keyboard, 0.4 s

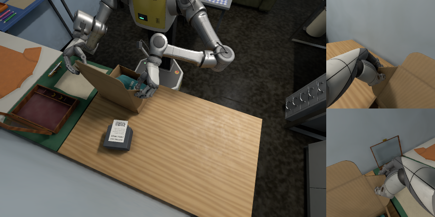R -398 582 478, 33 64 -69, -90 0 -43, 23, tips 15 31 134, 25 70 135, 7 70 135, -12 71 131. L -112 582 353, -68 64 -36, -47 0 88, 0, tips 18 -44 133, 24 -59 135, 6 -61 135, -12 -65 132. Base. Camera 812, 1 90 43, 100 -1 0

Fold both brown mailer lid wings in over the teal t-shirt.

R> a4 f1 w2 k1 q7 x4 thumb 0 4 0 index 0 -1 0 middle 0 -1 0 L> thumb 0 -1 0
